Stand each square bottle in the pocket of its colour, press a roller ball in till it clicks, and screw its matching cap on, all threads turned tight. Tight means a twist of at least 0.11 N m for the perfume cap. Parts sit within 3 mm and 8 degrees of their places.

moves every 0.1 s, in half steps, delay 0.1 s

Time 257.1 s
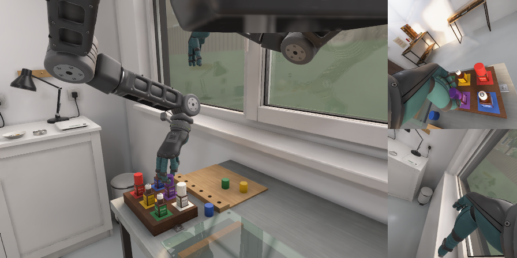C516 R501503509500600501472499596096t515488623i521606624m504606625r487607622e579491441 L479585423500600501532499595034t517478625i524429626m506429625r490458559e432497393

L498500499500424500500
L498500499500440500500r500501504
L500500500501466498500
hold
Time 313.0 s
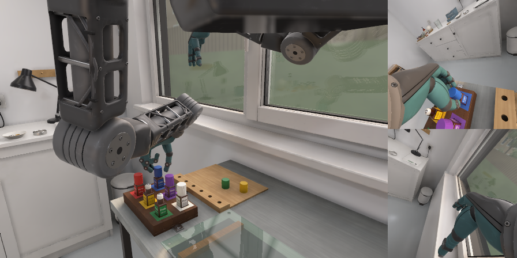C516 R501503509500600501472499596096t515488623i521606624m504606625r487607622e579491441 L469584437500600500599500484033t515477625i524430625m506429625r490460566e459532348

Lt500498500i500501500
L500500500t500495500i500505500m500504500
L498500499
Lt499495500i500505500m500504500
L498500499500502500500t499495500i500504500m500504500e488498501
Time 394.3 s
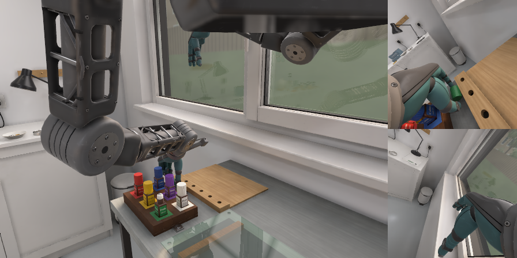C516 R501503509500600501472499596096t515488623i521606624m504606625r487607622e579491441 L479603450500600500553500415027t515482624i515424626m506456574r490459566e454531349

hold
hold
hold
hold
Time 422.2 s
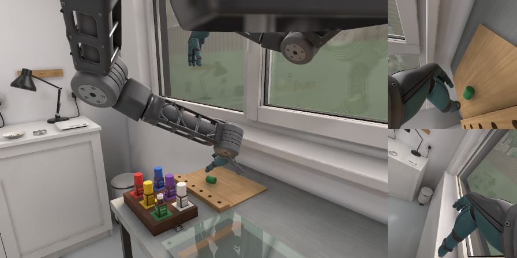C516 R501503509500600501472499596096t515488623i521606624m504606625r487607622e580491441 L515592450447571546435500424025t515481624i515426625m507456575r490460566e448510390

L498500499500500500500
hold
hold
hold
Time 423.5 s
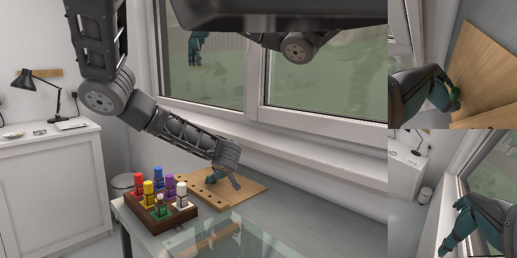C516 R501503509500600501472499596096t515488623i521606624m504606625r487607622e580491441 L514603450447571547434500425025t515481624i515426625m507456575r490460566e453514387

hold
hold
L500502500t500494500i500504500
Le504498506
L502502501i500504500
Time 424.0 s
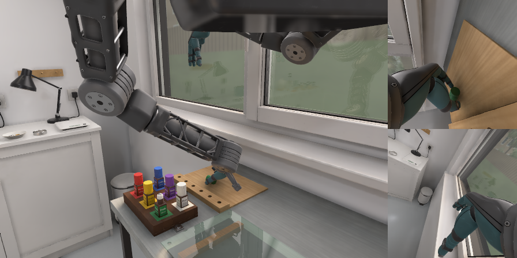C516 R501503509500600501472499596096t515488623i521606624m504606625r487607622e580491441 L514603450447571547434500425021t515478624i515428625m507456574r490460566e453514387

Lt500495500i500504500
Lt500496500
Lt500496500i500504500
Lt500496500i500504500
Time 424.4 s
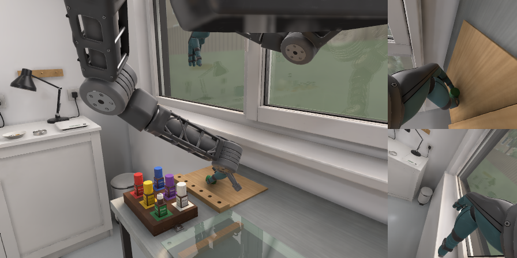C516 R501503509500600501472499596096t515488623i521606624m504606625r487607622e580491441 L515603451447571547434500425013t515472624i515432625m507456574r490460566e453514388

L498498499t500496500i500504500
L498488499498500499500t500498499i500501499
L496474498495502498500t501493498i501507498m500500498r500500499
L491458492481508489500t501488496i502512497m500500497r500500497
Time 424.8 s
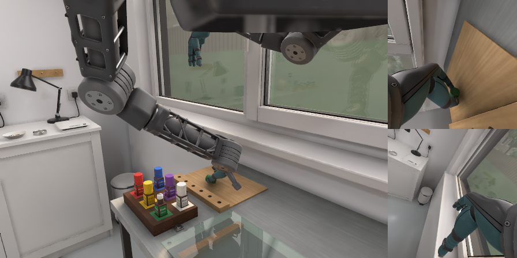C516 R501503509500600501472499596096t515488623i521606624m504606625r487607622e579491441 L514602450447571546434500425011t515471625i515433625m507456574r490460566e452513388

L479450482465516485500t501486496i502513497e417444516
L465444469449520482500m500500497r500500497e405422522
L459442458440520482500i501513496m500500497r500500497e410406526
L455442448435518484500m500500497
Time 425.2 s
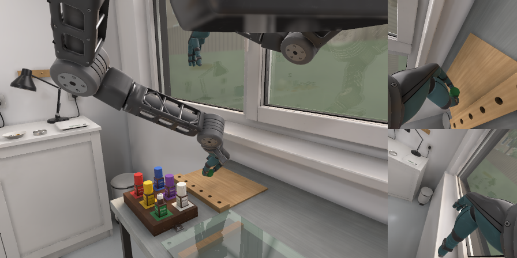C516 R500503509500600501472499596096t515488623i521606624m504606625r487607622e580491441 L510592445459586530426487434009t515469624i516434625m507456571r490460562e438503391

L450446439436514487500m500500497r500500497
L445448432436512487500e436426492
L437450424437512483500m500500497r500499497e436438476
L433454418439512475500e434450460
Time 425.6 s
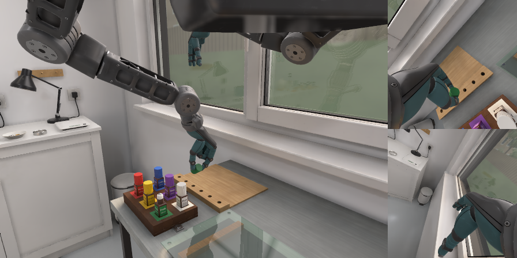C516 R501503509500600501472499596096t515488623i521606624m504606625r487607622e580491441 L498580429470595488417468455010t515470624i515435625m507456567r490459559e420482392

L430460417442510468500m500500497r500499498
L431470419445512461500
L433480423446514454500m500499497r500499499
L441490430447516451500
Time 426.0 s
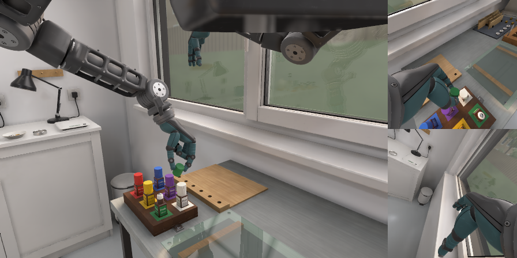C516 R500503509500600501472499596096t515488623i521606624m504606625r487607622e580491441 L484573411490588454406476475010t515470624i515435625m507456564r490458557e408479379

L449500443448518453500
L460512456459516460500
L474524469475510472500
L485528480489506484500
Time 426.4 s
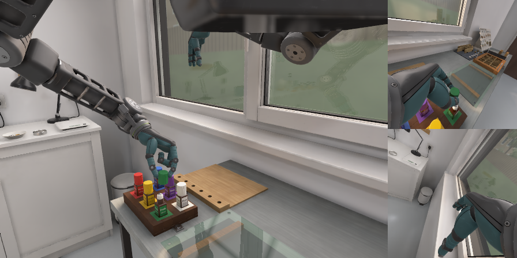C516 R501503509500600501472499596096t515488623i521606624m504606625r487607622e580491441 L476575401507572431401498488010t515470624i515435625m507455562r490458556e409488375

L493526490
L498516499
hold
hold
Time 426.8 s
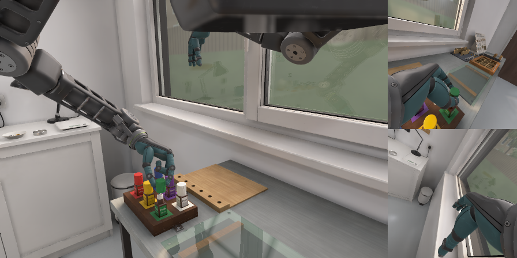C516 R501503509500600501472499596096t515488623i521606624m504606625r487607622e580491441 L475578400508571430401501490010t515470624i515435625m507455562r490458556e411490375

hold
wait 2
L498502499501500498500
L496502498503500497500
L497504497
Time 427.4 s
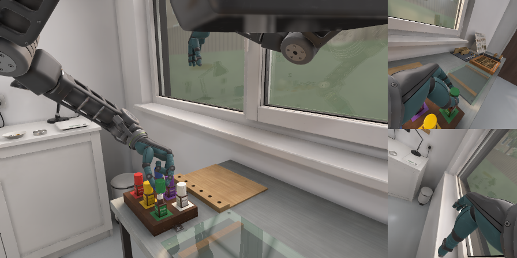C516 R501503509500600501472499596096t515488623i521606624m504606625r487607622e580491441 L475578400508571430401501490010t515470624i515435625m507455562r490458556e410490374

L498506499
L500512500
L500516500e508504508
L500518500e508504508
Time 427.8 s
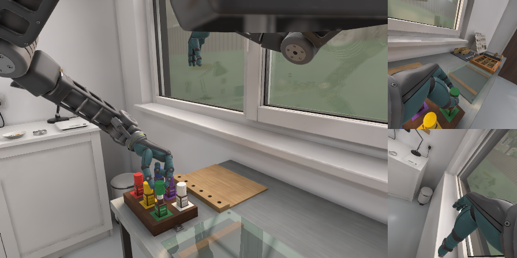C516 R501503509500600501472499596096t515488623i521606624m504606625r487607622e580491441 L475580400509572431401502490010t515470624i515435625m507455562r490458556e411491375

L500516500
L500514500
L501512498
L500512500
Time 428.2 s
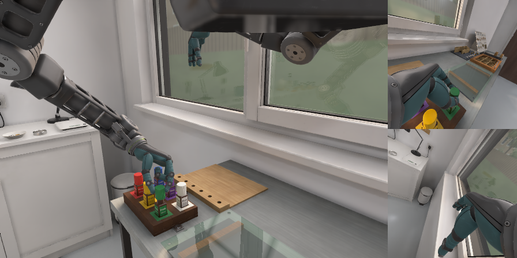C516 R501503509500600501472499596096t515488623i521606624m504606625r487607622e580491441 L475583399509572431401502490010t515470624i515435625m507455562r490458556e412492375

L498512499
L500506500
L500502500
hold
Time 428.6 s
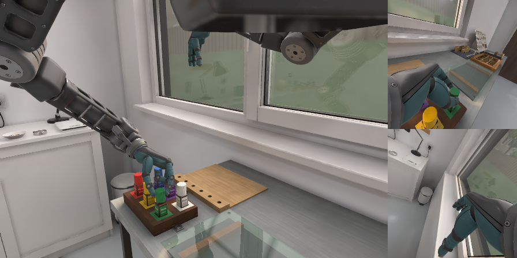C516 R501503509500600501472499596096t515488623i521606624m504606625r487607622e580491441 L475585400508572431401502490010t515470624i515435625m507455562r490458556e413493376

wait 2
Lt500493498i501507498
L500502500500498500500t501500500i500501500
Lt500502500i500498500
L500498500500500500500t500504500i500496500
L500486500t499508500i500493500m500501503r500501502
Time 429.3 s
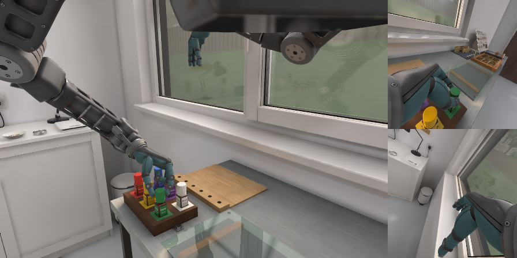C516 R501503509500600501472499596096t515488623i521606624m504606625r487607622e580491441 L475585399509572431401502489014t516472624i515433625m507455562r490458556e413493375

L500470500504500502500t499508500i500494500m500501506r500501505
L499450497519496506500t499505500i500497500r500502506
L499438493536492512500m499500506r500501506e436432446
L499444487558488521500m499500506r500501505e430418426
